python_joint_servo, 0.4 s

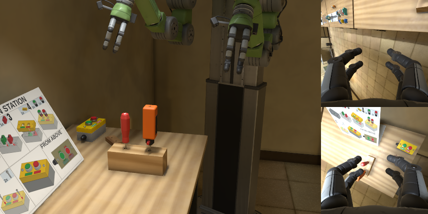R joints -8 1 91 43 111 147 -101, 589 -162 396, 40 -10 -91, -67 -70 -22, 58, tips 18 -37 146, 18 37 146, -18 36 146, -18 -37 147. L joints 8 -17 81 80 43 -130 61, 563 287 387, 62 16 -76, -68 -37 -63, 58, tips 18 37 147, 18 -37 147, -18 -37 147, -18 37 147. Torso joints 822. Base. Camera 1483 693 579, -77 -56 -31, -58 81 0
right.servo_j([-0.146, 0.021, 1.592, 0.755, 1.935, 2.569, -1.755])
right.gripper.move(0.058)
right.move_thumb(0.018, -0.037, 0.146)
right.move_index(0.018, 0.037, 0.146)
right.move_middle(-0.018, 0.036, 0.146)
right.move_ring(-0.018, -0.037, 0.147)
left.servo_j([0.146, -0.300, 1.419, 1.388, 0.747, -2.271, 1.073])
left.gripper.move(0.058)
left.move_thumb(0.018, 0.037, 0.147)
left.move_index(0.018, -0.037, 0.147)
left.move_middle(-0.018, -0.037, 0.147)
left.move_ring(-0.018, 0.037, 0.147)
torso.move(0.822)
base.move(0.000, 0.000, 0.000)

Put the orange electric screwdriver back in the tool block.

right.servo_j([0.097, -0.243, 1.478, 1.268, 2.164, 2.362, -1.558])
right.gripper.move(0.059)
right.move_middle(-0.018, 0.037, 0.146)
left.servo_j([0.145, -0.298, 1.416, 1.387, 0.744, -2.269, 1.071])
left.gripper.move(0.059)
left.move_thumb(0.018, 0.036, 0.147)
left.move_index(0.018, -0.038, 0.147)
left.move_middle(-0.018, -0.038, 0.147)
left.move_ring(-0.018, 0.038, 0.147)
